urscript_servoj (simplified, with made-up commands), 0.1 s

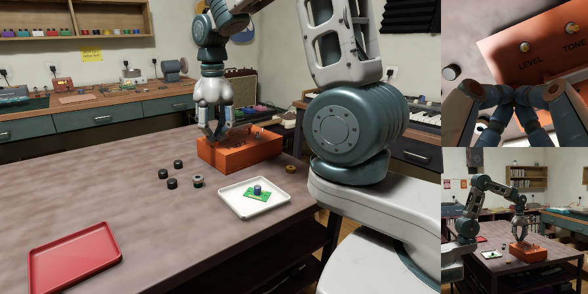R joints -13 9 13 107 0 60 160, 581 63 972, 0 0 -100, -91 -40 0, 9, tips 0 -14 158, 13 0 156, 0 14 157, -15 0 158. Torso joints 584. Base. Camera 29 404 1222, 77 -50 -41, -55 -83 -3
servoj([-0.2246, 0.1533, 0.2254, 1.8689, -0.0005, 1.0436, 2.7977])
rq_move(241)
set_thumb([0.000, -0.014, 0.158])
set_index([0.013, 0.000, 0.156])
set_middle([0.000, 0.014, 0.157])
set_ring([-0.015, 0.000, 0.158])
set_torso([0.584])
set_base([0.000, 0.000, 0.0000])

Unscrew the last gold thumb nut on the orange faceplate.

servoj([-0.1773, 0.0837, 0.2368, 1.8752, -0.0020, 1.0352, 2.4635])
rq_move(240)
set_index([0.014, 0.000, 0.157])
set_ring([-0.014, 0.000, 0.157])
